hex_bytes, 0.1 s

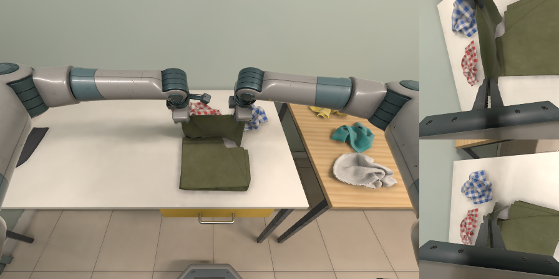R 109 522 557, 0 88 47, 2 47 -88, 7. L -93 521 552, 1 89 46, 2 46 -89, 7. Base. Head 0 50. Camera 1531, 0 77 64, 100 0 0

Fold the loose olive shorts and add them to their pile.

80686B7D1838801800F788048647D882B806803F69800800800800800
